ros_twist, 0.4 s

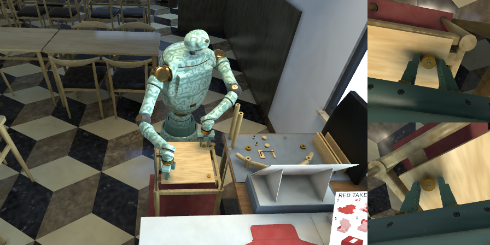R 531 -446 742, 0 0 -100, -72 69 -1, 34. L 443 -104 742, 0 0 -100, 57 82 0, 34. Base. Camera 1355 -956 1976, -62 45 -65, 56 83 5

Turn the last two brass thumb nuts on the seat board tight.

right_twist: {linear: {x: 0.001, y: -0.002, z: 0.001}, angular: {x: 0.00, y: 0.01, z: 1.78}}
right_gripper: {position: 0.034}
left_twist: {linear: {x: -0.001, y: -0.001, z: 0.000}, angular: {x: 0.00, y: 0.00, z: 1.27}}
left_gripper: {position: 0.039}
cmd_vel: {linear: {x: 0.000, y: 0.000}, angular: {z: 0.000}}
